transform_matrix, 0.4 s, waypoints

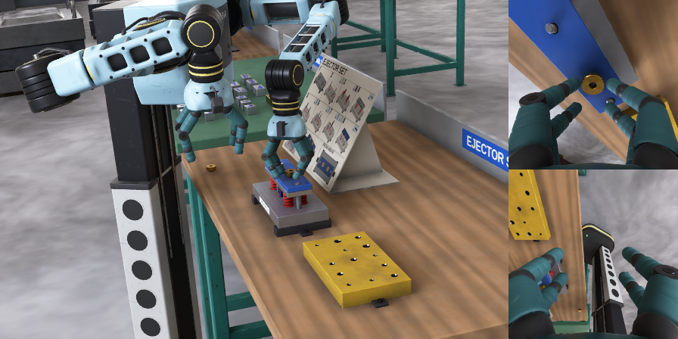R 245 -435 1117, -7 12 -99, -86 -51 0, 70, tips 19 -44 131, 19 43 131, -19 43 131, -19 -43 131. L 294 -102 947, -1 -8 -100, 100 -8 0, 30, tips 18 23 131, 19 -23 131, -19 -23 131, -19 23 131. Base. Camera 702 -1615 1521, -29 90 -34, 96 28 -8
right matrix: 0.510 -0.857 -0.071 0.245 -0.849 -0.515 0.122 -0.435 -0.141 -0.002 -0.990 1.117; gripper: 0.070; thumb: 0.019 -0.044 0.131; index: 0.019 0.043 0.131; middle: -0.019 0.043 0.131; ring: -0.019 -0.043 0.131
left matrix: 0.084 0.996 -0.007 0.294 0.994 -0.084 -0.076 -0.102 -0.077 -0.001 -0.997 0.947; gripper: 0.030; thumb: 0.018 0.023 0.131; index: 0.019 -0.023 0.131; middle: -0.019 -0.023 0.131; ring: -0.019 0.023 0.131
base: 0.000 0.000 0.000

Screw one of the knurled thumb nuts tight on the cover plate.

right matrix: 0.510 -0.857 -0.071 0.245 -0.849 -0.515 0.121 -0.435 -0.140 -0.002 -0.990 1.117; gripper: 0.071
left matrix: -0.783 0.619 0.063 0.309 0.617 0.785 -0.051 -0.095 -0.081 -0.001 -0.997 0.948
